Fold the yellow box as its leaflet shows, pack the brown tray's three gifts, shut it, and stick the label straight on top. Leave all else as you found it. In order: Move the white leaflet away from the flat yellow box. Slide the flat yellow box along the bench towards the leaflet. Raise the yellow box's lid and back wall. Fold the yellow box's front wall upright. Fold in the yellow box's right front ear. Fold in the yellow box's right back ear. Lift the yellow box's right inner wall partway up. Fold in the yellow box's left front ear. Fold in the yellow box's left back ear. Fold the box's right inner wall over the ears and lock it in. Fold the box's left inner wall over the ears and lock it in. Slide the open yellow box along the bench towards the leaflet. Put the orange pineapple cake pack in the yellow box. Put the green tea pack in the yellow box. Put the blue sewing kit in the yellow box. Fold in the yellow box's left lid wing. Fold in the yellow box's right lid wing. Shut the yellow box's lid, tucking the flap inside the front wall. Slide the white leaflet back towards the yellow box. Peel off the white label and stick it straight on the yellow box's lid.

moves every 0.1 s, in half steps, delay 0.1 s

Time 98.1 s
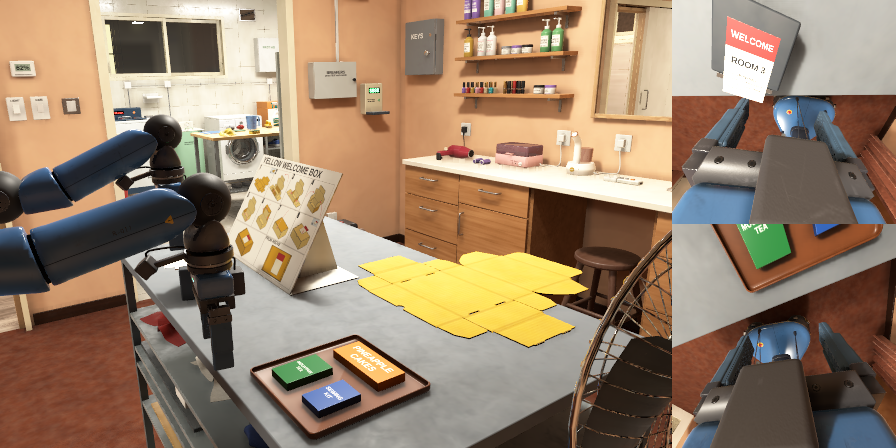C515 R453594433500600500536500407094e384543392 L412579526500600500536500407094e344544490

hold
R485490477502500494500 L478498485503500493500
R460474443506500485500 L444494463507500481500
R441462421508500480500 L421492449510500474500
R436458412508500480500 L414490445512500470500
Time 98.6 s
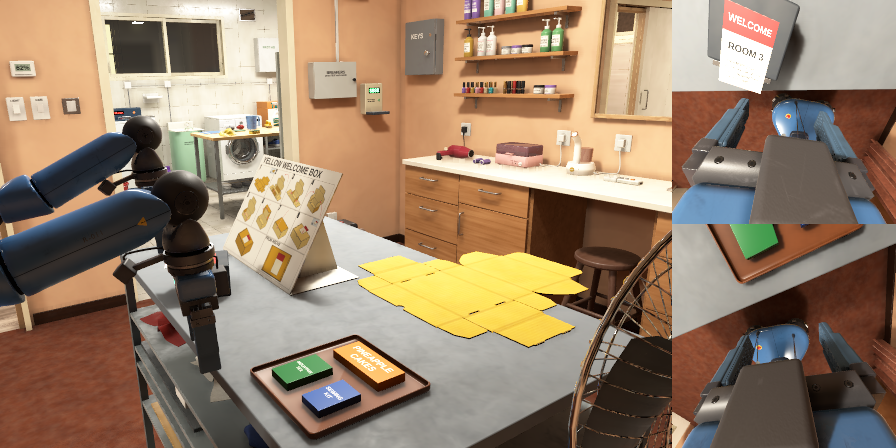C515 R448591425507600503536500407094e376547387 L404579521509600504536500407094e335548486

R438458413508500480500 L414490445512500470500
R442462417506500479500 L418492446509500471500
R446464418506500479500 L444496463505500481500
R446462418508500480500 L479498487503500493500
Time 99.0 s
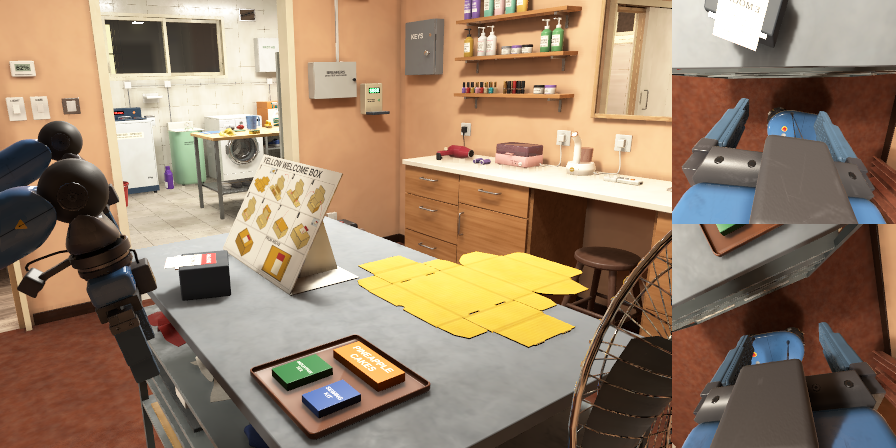C515 R434582406524597509536500407094e353551374 L385577509530595511536500407094e304550470

R461472441506500485500 L498500499
R484488476
L502502501
R503500499498502499500
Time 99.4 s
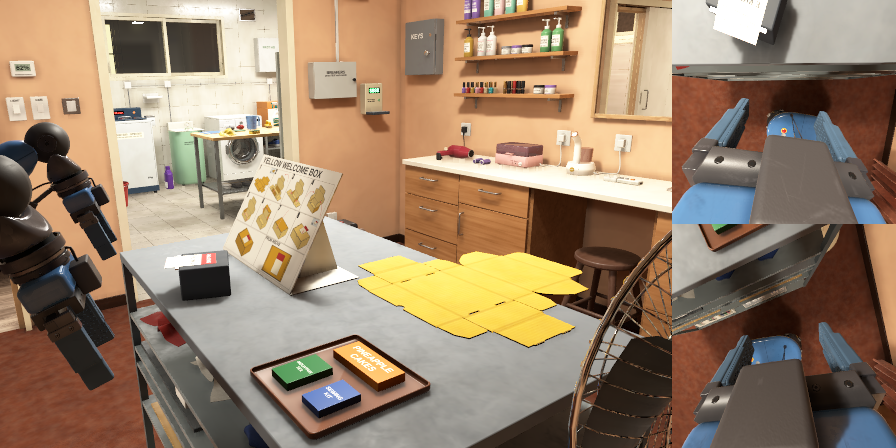C515 R427577396532594513536501407094e336549370 L384577508532594512536500407094e299549467

R501500498
R498500499
B500501500
B499503499
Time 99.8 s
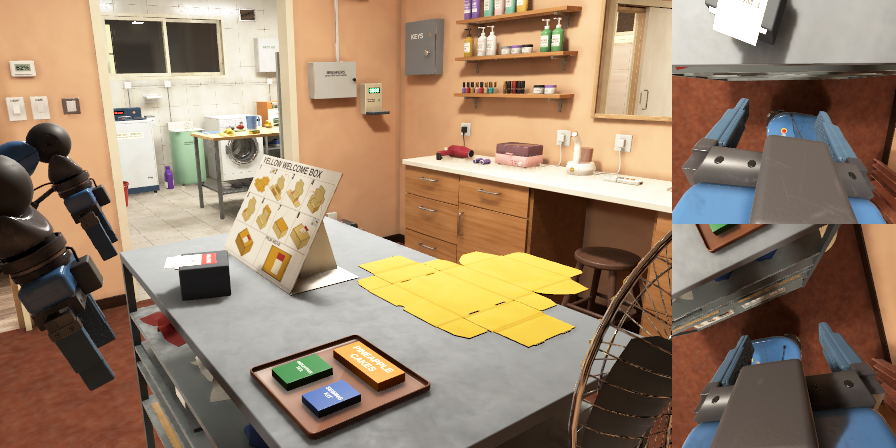C515 R427577396532594512535500406094e335549370 L384577508532594512536500407094e299549467

B498506498
B497510497
B496513497
B494516496
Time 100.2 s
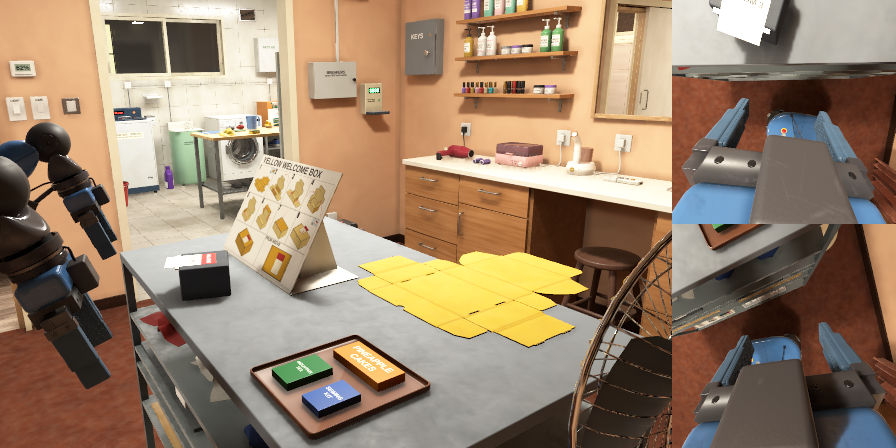C515 R425577398532594512535500406094e334549372 L383577510532594512535500406094e298549469

B493518495
B493521494
B493524493
B491527492
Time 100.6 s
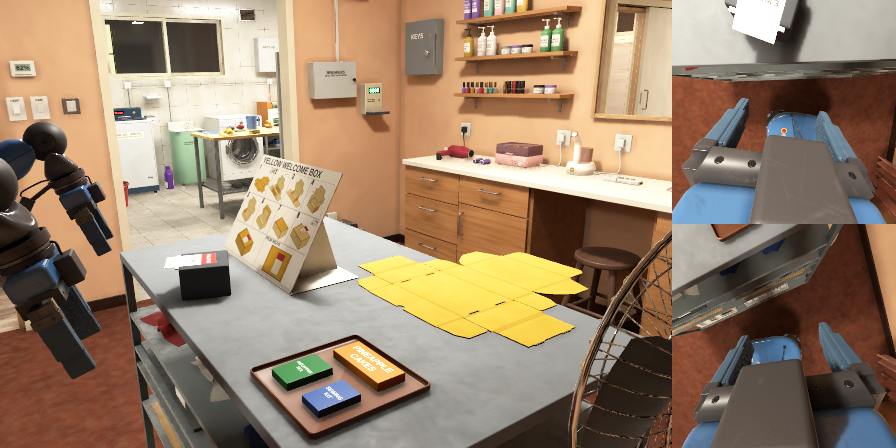C515 R418577403533594511533500406094e327549378 L379577516532594512533500406094e293549476

B490530491
B490533491
B489535491
B488536490
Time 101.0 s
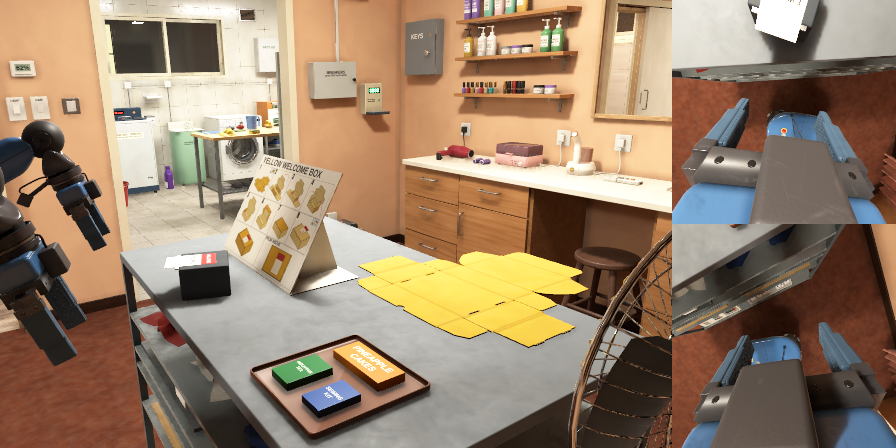C515 R409577412533594510530500405094e318549389 L372577526532594511531500405094e286549488

B487539489
B487541488
B486543488
B486544488
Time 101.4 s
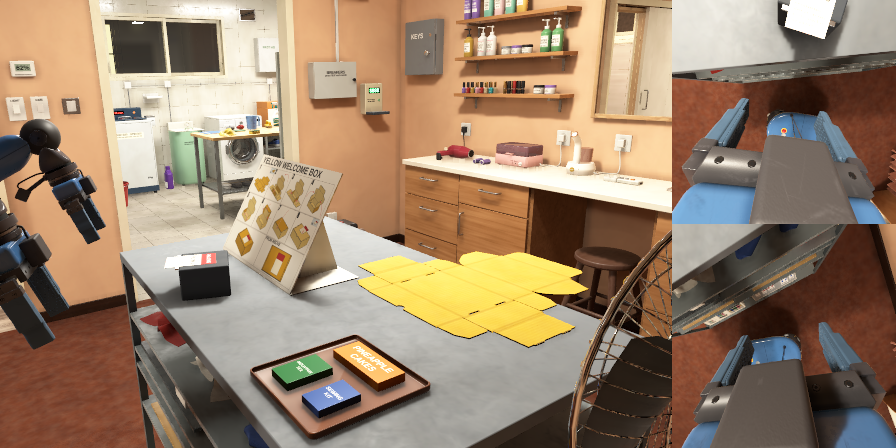C515 R396577424533594509527500404094e302549407 L364577540533594509527500404094e275549507

B485546487
B485547486
B485548486
B485549486
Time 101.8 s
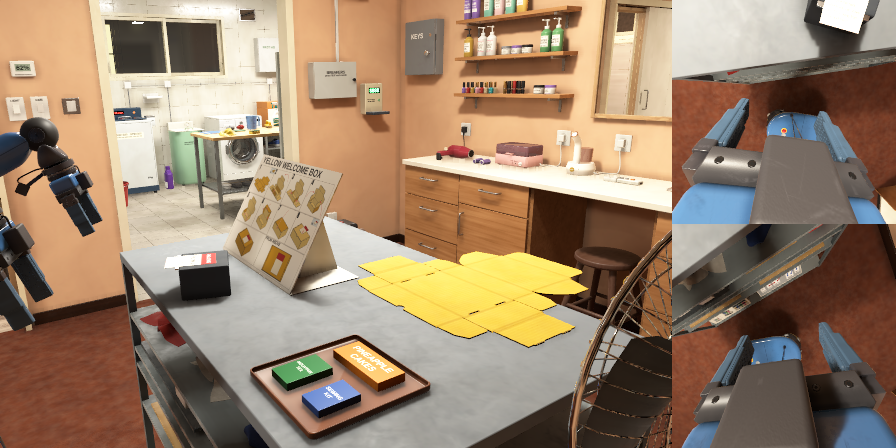C515 R382577439534594508523500403094e288549425 L355577555533594508523500403094e265549526

B484550486
B484551486
B484551486
B483551486
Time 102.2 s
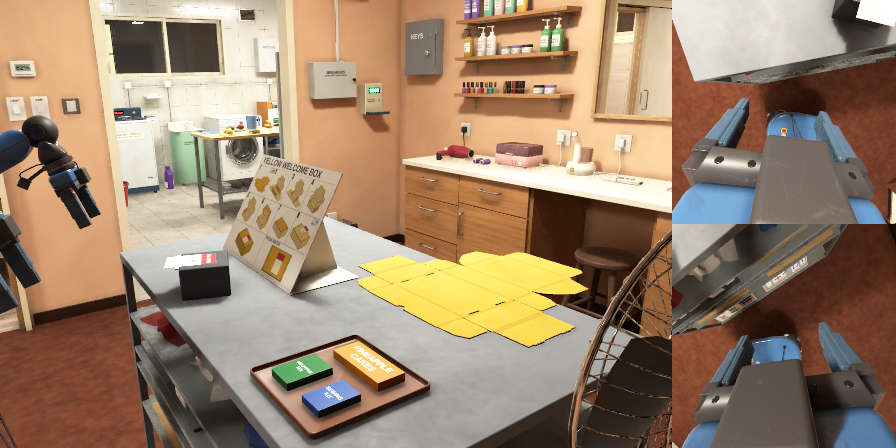C515 R368577454534594506518500402094e274549444 L346577572534594506519500402094e255549547

B483551486
B484551485
B484550485
B484550486
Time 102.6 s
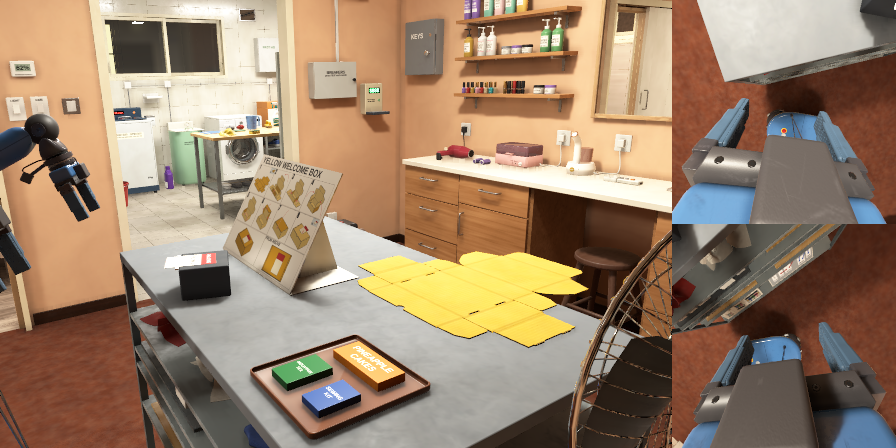C515 R355577471534594505514500401094e260549465 L338577590534594505514500401094e246549568

B484549487
B485548487
B485547487
B486545487
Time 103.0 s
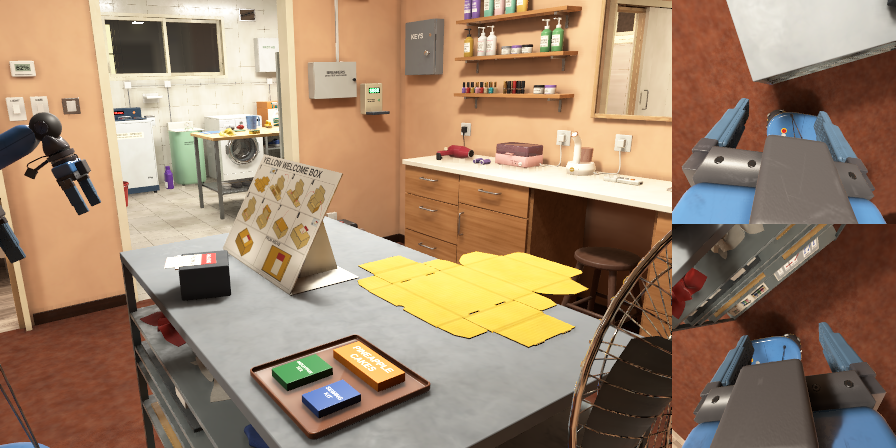C515 R345577485534594503510500401094e251549480 L332577605534594504511500401094e240549584

B486543487
B486542488
B487540489
B488538489
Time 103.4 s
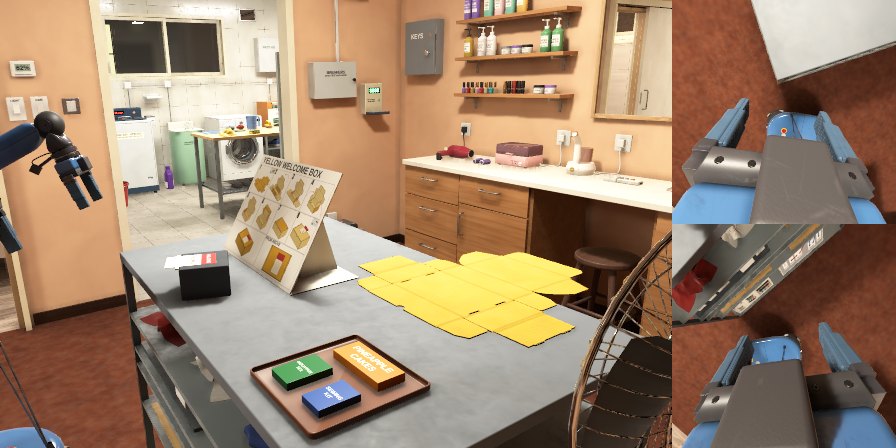C515 R335577500534594502506500400094e241549499 L327577620534594502507500400094e234549603

B488536490
B489534491
B490531491
B491529492
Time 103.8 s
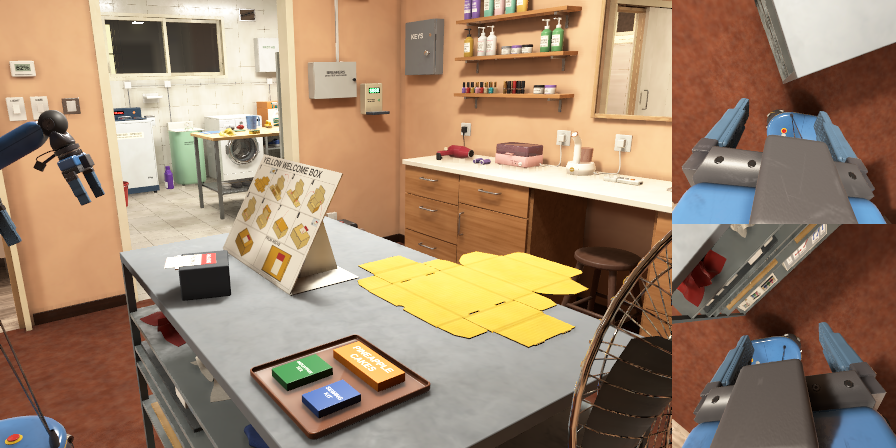C515 R327577512535594501503500400094e233549515 L323577632534594501504500400094e229549619

B491526493
B492523493
B493520494
B495518495
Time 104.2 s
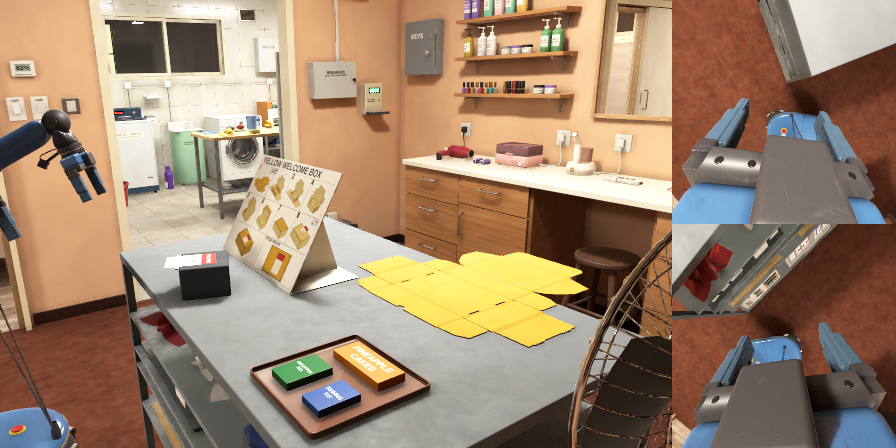C515 R321577522535594500501500400094e226549529 L320577642534594500501500400094e226549633

B495515496
B496512497
B497508498
B499505498
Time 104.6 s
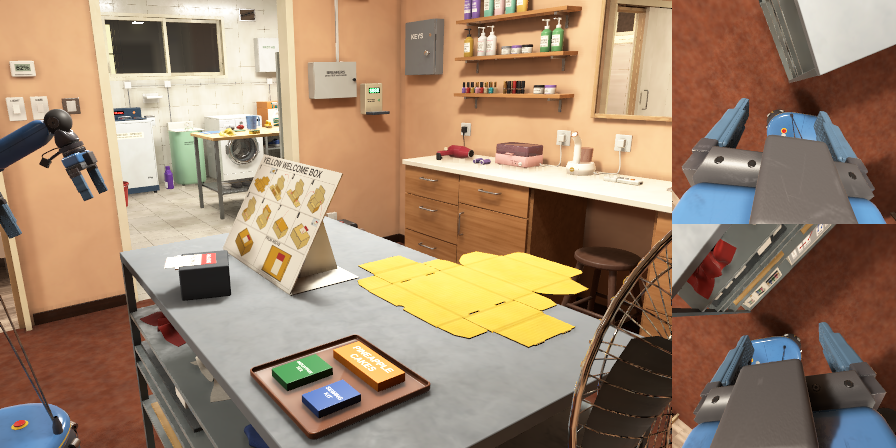C515 R319577526534594500500500400094e224549533 L319577646534594500500500400094e224549637

hold
B499504498
B499510494
B498517490
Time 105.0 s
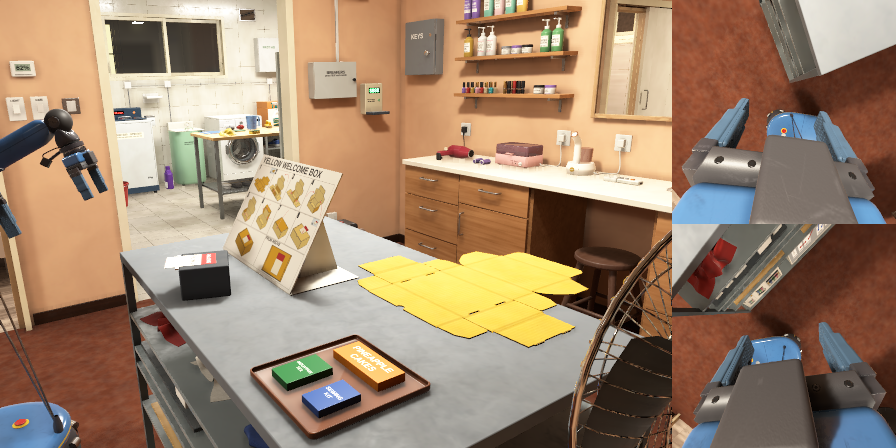C515 R318577527534594500499500400094e223549536 L319577647534594500499500400094e224549641

B498524486
B497532482
B497537478
B496542475
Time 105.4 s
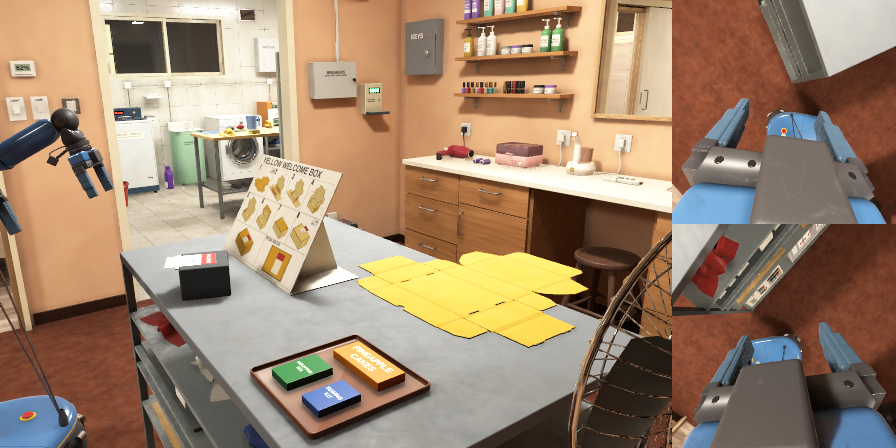C515 R313577536534594498493500400094e219549550 L321577656534594498494500400094e226549654

B496546473
B496549471
B496550470
B496551469
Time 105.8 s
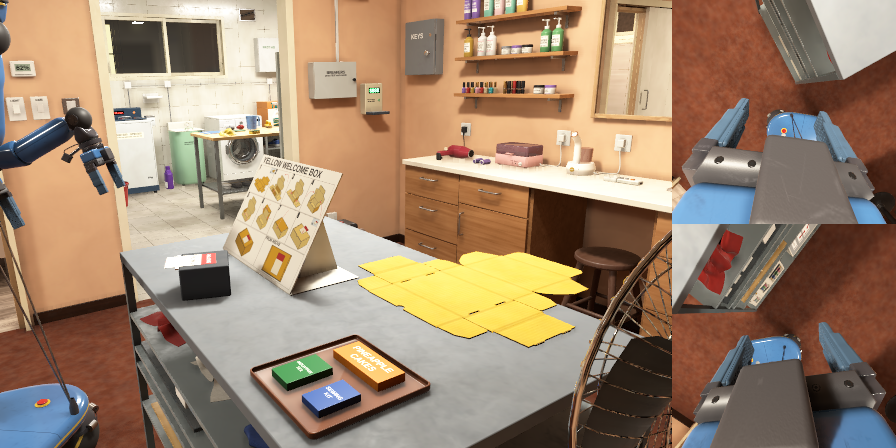C515 R308577547534594495486500401094e215549566 L325577666534594495486500401094e229549669

B496551469
B496551470
B496548472
B497544474
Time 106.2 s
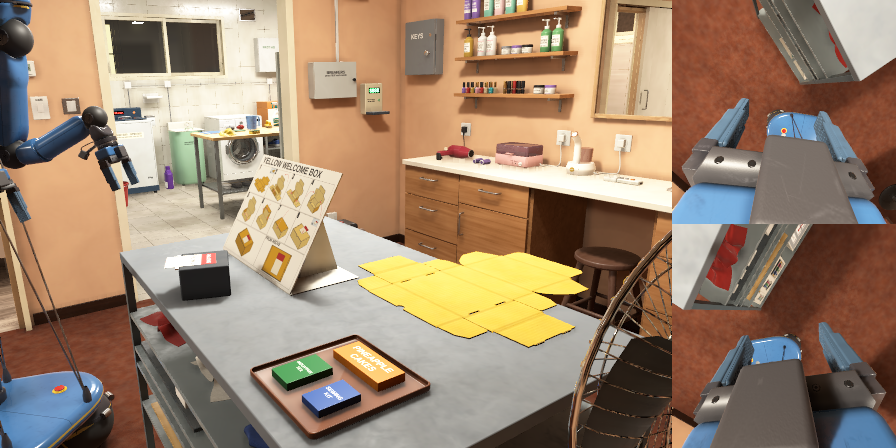C515 R302577564533594491475500403094e212549595 L331577681533594492476500403094e238549696

B497539477
B497534480
B497528483
L499498496 B498521487
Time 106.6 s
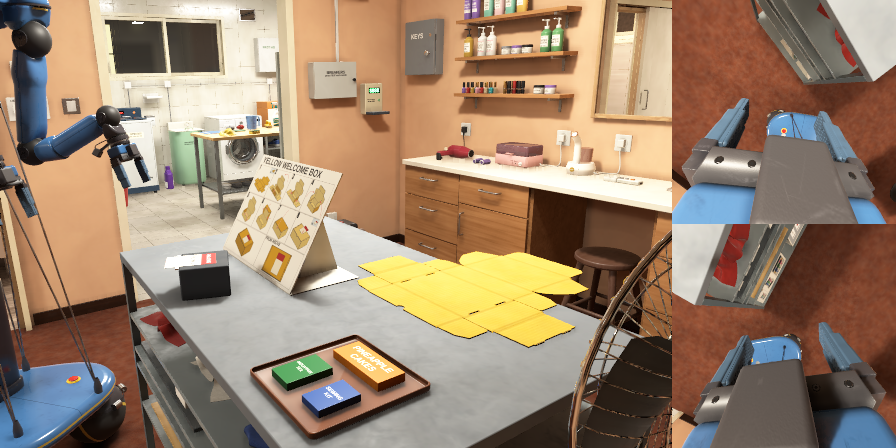C515 R299577574533594489470500405094e211549608 L336577688532594490470500405094e242549707

B498514492
B499507496
B500504498
B502509497
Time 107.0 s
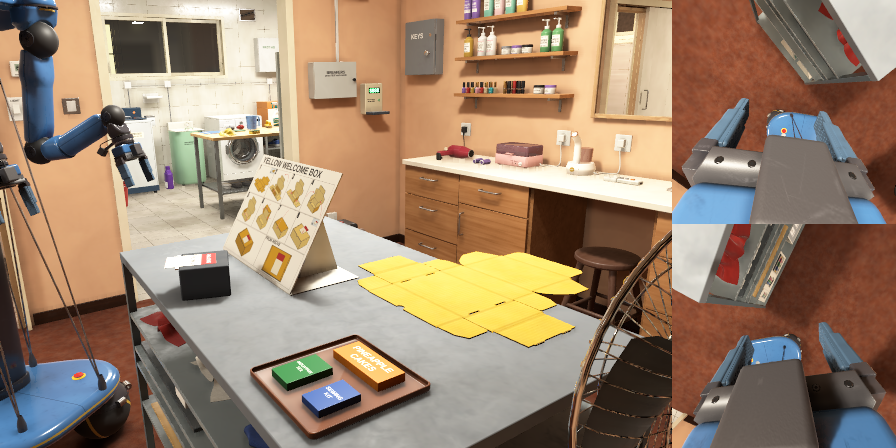C515 R298577578533594488467500405094e211549615 L337577691532594489468500405094e245549714

B504517493
B505526490
B506534488
B508541485
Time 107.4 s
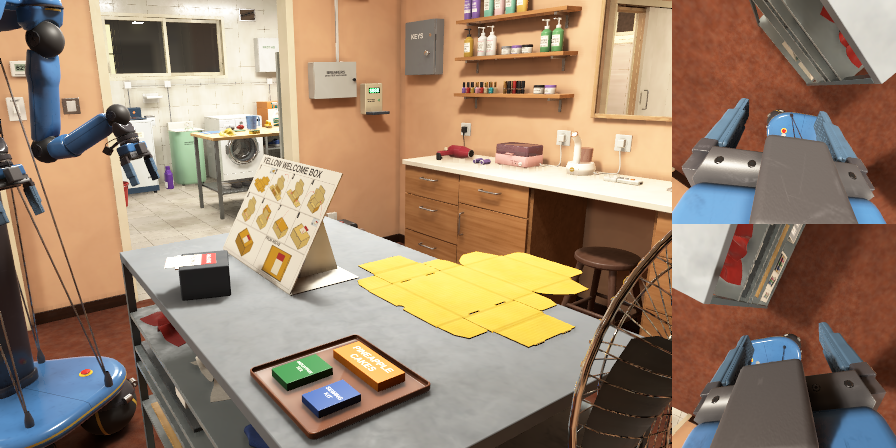C515 R300577582532594488465500406094e214549622 L342576695532594489466501406094e250549719

B509546482
B510551480
B512555478
B513558477
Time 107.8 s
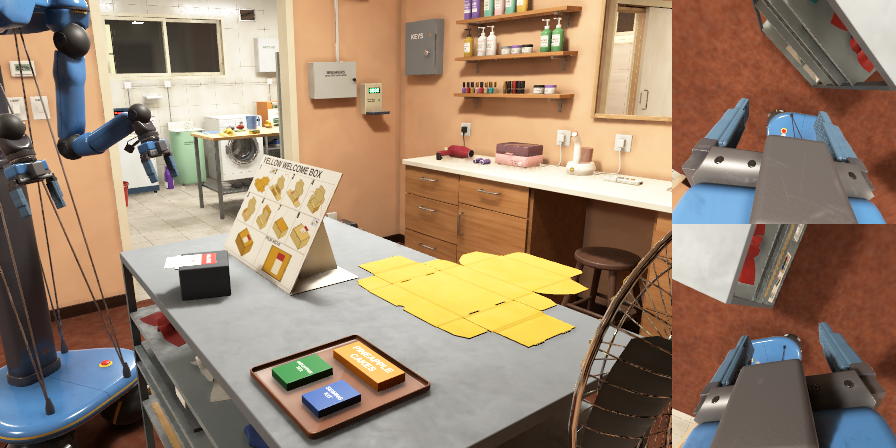C515 R307577598532594486460500408094e222549640 L355577708531594487460500408094e263549736

B512561476
B512563476
B513563476
B513561476
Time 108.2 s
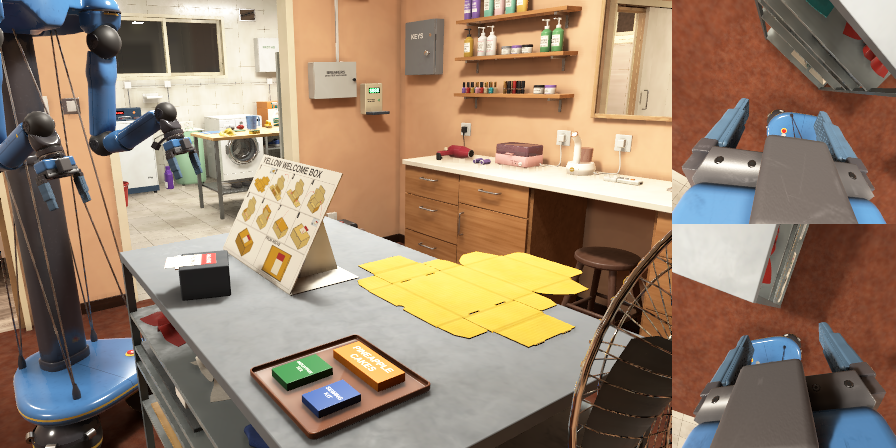C515 R318577619530594483452500412094e238549670 L375577724530594484453500412094e288549762

B512558477
B511554478
B511551480
B509546482
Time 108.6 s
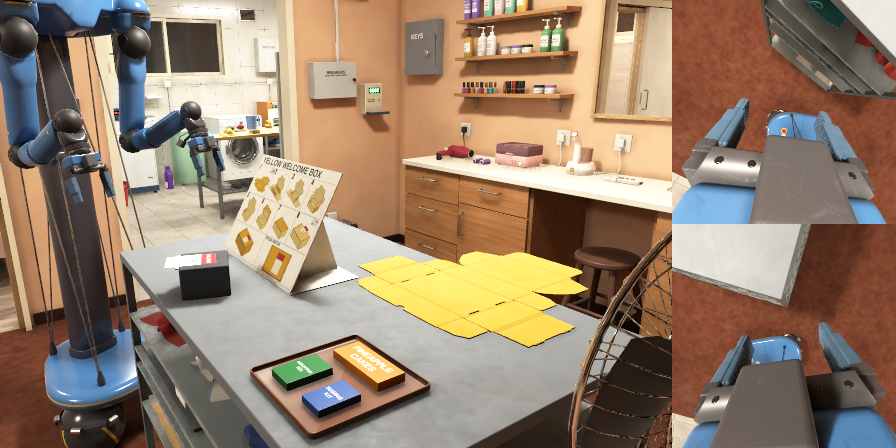C515 R327577634529594481446500416094e251549691 L392577735529594482447500415094e307549779

B508539485
B506533487
B505526490
B503517493
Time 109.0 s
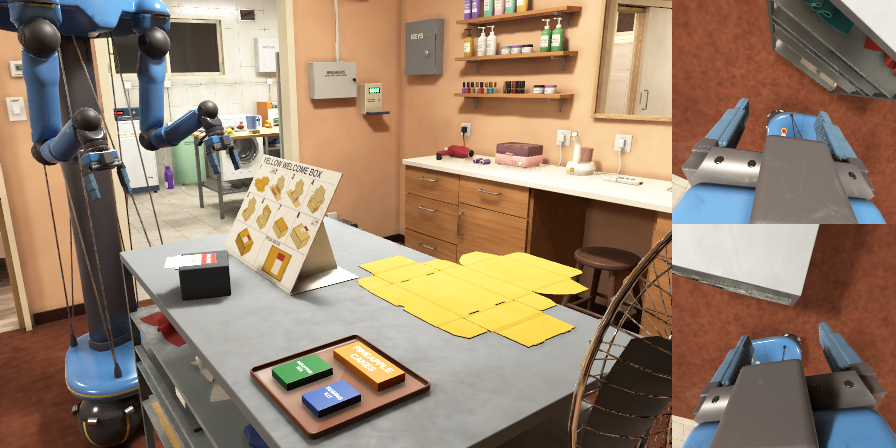C515 R334577643528594480443499418094e258549701 L402577742528594481444500417094e317549787

B502508497
B501504498
B501508497
B503516494
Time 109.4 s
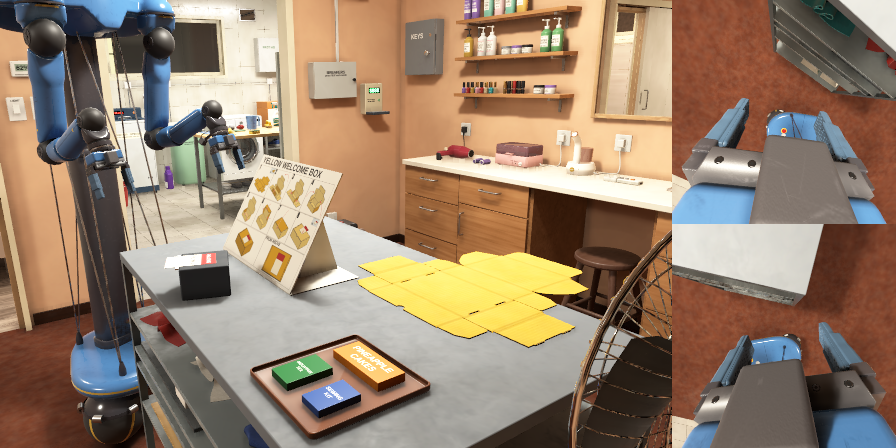C515 R335577644528594480442500418094e261549705 L404577743528594481443500418094e322549790

B505524491
B506532487
B508539484
B509545482
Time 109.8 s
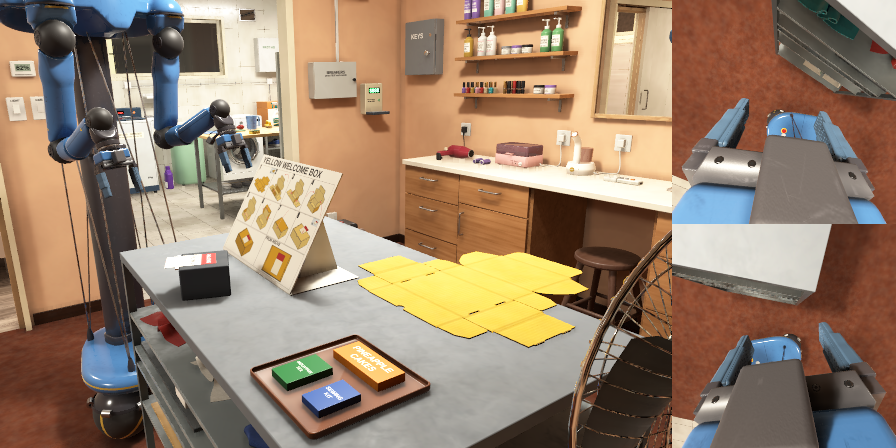C515 R341577653527594479439500421094e271549717 L414577748527594479439500420094e334549799

B510550480
B512554477
B513557476
B513560475
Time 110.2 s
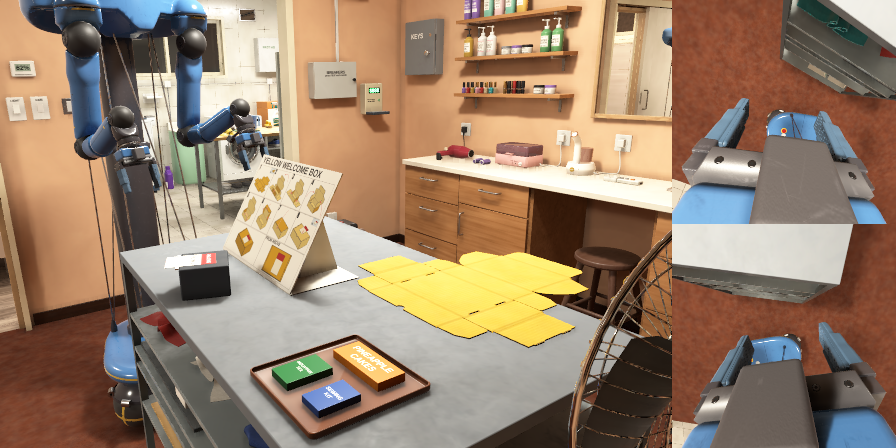C515 R350577664526594477434500424094e282549730 L429576755526594478435500424094e350549809

B513562475
B513563474
B513562474
B513560475
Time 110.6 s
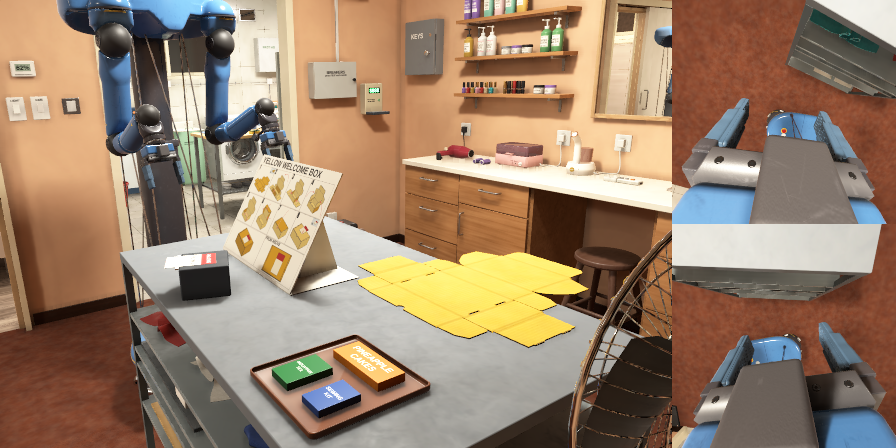C515 R365577679524594475429500430094e301549749 L451577763524594476429500430094e375549823

B512556477
B511552479
B510547481
B509542483
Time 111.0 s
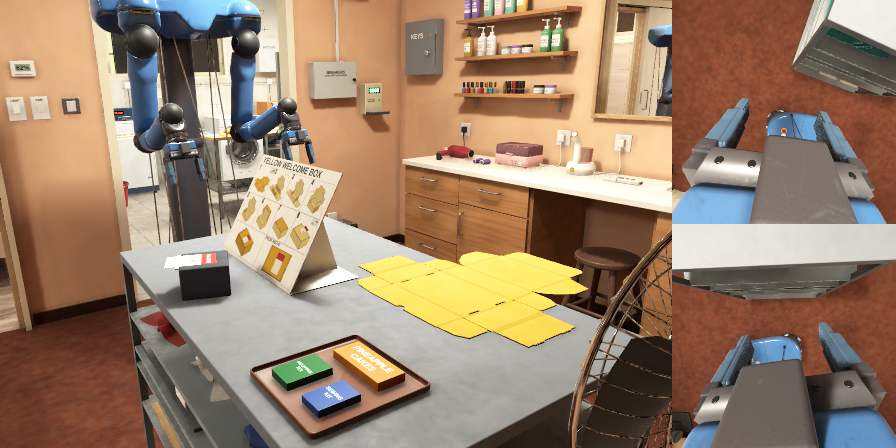C515 R380577692522594473424500436094e324549769 L472577769522594474424500435094e404549836

B507536485
B505528488
B504520491
B503512495
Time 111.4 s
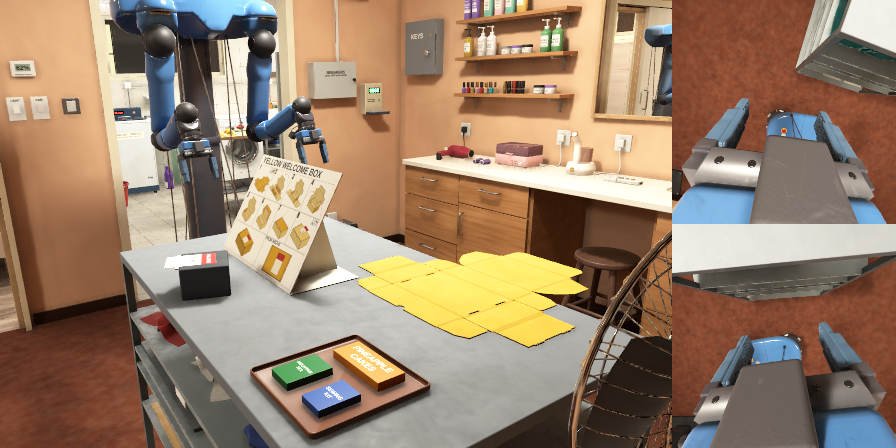C515 R387577697521594473421499438094e333549776 L482577771521594473422500438094e415549840

B501505498
B500504498
B501509494
B503516490
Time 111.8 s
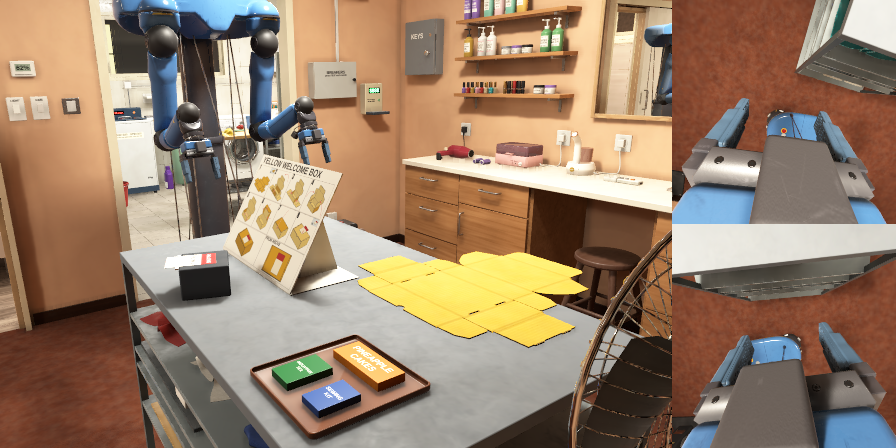C515 R388577698521594473421500439094e336549778 L483577771521594473421500439094e419549841

B505522487
B506528484
B506533480
B507538476
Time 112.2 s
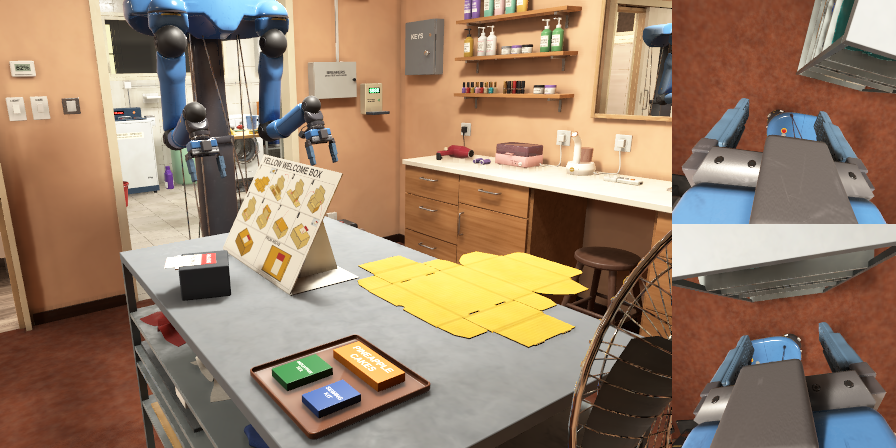C515 R394577704519594471417500444094e346549786 L493577771519594472418500443094e433549845

B509542473
B510547470
B511551468
B512555465
